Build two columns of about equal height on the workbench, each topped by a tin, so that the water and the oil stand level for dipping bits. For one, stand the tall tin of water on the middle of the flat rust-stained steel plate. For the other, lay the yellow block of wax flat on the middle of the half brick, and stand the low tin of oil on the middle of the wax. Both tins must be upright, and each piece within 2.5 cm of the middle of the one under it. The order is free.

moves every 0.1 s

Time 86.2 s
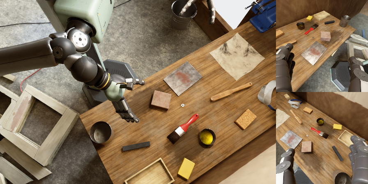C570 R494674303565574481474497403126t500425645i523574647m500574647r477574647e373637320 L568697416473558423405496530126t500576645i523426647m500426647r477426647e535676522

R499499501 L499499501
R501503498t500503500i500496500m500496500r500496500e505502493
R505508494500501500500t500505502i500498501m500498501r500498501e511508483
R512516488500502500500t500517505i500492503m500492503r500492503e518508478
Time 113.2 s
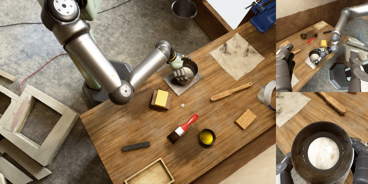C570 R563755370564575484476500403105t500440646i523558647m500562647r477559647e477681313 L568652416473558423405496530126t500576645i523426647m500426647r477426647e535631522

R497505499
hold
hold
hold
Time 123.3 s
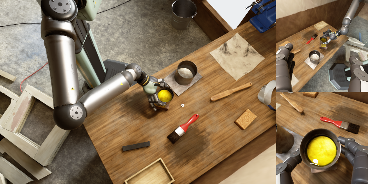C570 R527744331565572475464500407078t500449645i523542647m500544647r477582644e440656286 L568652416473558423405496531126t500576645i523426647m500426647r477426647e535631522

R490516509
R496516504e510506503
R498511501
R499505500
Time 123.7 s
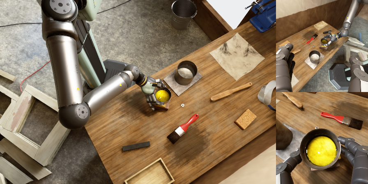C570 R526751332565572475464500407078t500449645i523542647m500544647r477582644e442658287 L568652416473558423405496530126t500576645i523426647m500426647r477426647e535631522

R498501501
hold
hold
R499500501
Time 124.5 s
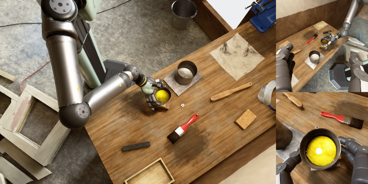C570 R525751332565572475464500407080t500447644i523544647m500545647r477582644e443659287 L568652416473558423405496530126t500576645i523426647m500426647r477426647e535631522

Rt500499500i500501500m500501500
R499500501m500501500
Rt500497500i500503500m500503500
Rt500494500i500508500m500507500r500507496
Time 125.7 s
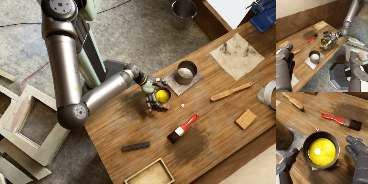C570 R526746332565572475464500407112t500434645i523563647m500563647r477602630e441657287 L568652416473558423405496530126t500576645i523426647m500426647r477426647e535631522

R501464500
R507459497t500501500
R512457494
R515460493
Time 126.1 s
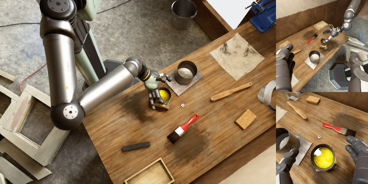C570 R530729331565572475464501407111t500435645i523563647m500564647r477602629e440651285 L568652416473558423405496530126t500576645i523426647m500426647r477426647e535631522

R515466493
R513473495
R508482497
R503491498
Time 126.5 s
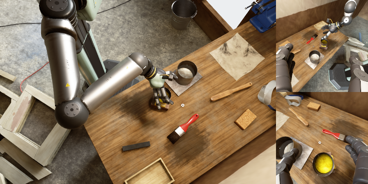C570 R535719328565572475464500407111t500435645i523563647m500564647r477602629e444647286 L568652416473558423405496530126t500576645i523426647m500426647r477426647e535631522

R500496500499500500500
hold
R499500501
hold
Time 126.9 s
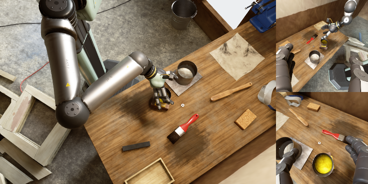C570 R535719328565572475464500407111t500435645i523563647m500564647r477602629e445647286 L568652416473558423405496530126t500576645i523426647m500426647r477426647e535631522

hold
hold
hold
hold
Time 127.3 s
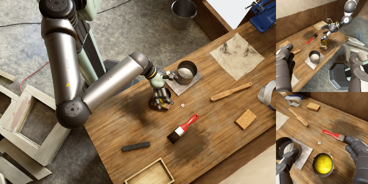C570 R535719328565572475464500407111t500435645i523563647m500564647r477602629e445647286 L568652416473558423405496530126t500576645i523426647m500426647r477426647e535631522

hold
hold
hold
hold
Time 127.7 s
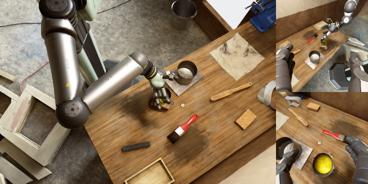C570 R535719328565572475464500407111t500435645i523563647m500564647r477602629e445647286 L568652416473558423405496530126t500576645i523426647m500426647r477426647e535631522

hold
hold
hold
hold
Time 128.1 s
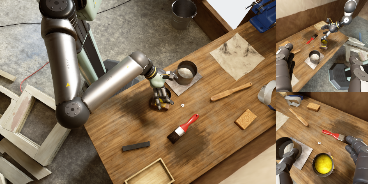C570 R535719328565572475464500407111t500435645i523563647m500564647r477602629e445647286 L568652416473558423405496530126t500576645i523426647m500426647r477426647e535631522

done
